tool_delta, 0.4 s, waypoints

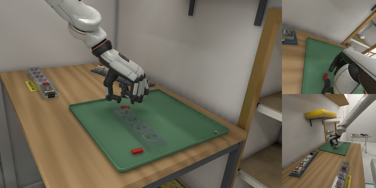R -26 342 727, -1 100 0, 100 1 -1, 15, tips 24 41 155, 24 92 157, 9 62 105, -14 57 94, -31 55 85. Camera 365, 3 38 92, 100 -8 0

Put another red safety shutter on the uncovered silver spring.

R502500514500500500501t500500500i500500500m500500500r500500499l500500500
